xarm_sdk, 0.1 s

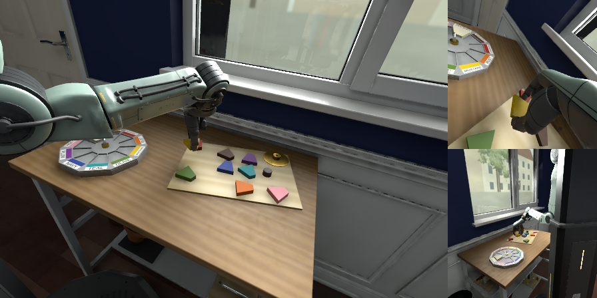R 448 243 86, 0 0 -100, 11 99 0, 29, tips 20 22 148, 19 88 150, 8 53 79, -14 49 71. Camera 295 -327 440, 37 76 -54, 92 -37 10
arm.set_servo_cartesian([448.5, 242.5, 86.5, -179.8, 0.0, 173.7])
arm.set_gripper_position(215)
arm.move_thumb(19.7, 22.1, 148.4)
arm.move_index(19.2, 88.2, 149.9)
arm.move_middle(8.0, 52.6, 78.6)
arm.move_ring(-13.8, 49.2, 70.9)

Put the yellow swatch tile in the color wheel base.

arm.set_servo_cartesian([424.4, 252.9, 91.3, -179.9, 0.1, 161.8])
arm.set_gripper_position(105)
arm.move_thumb(20.6, 35.6, 146.4)
arm.move_index(20.8, 75.1, 147.8)
arm.move_middle(8.0, 53.0, 77.0)
arm.move_ring(-13.8, 50.1, 68.4)
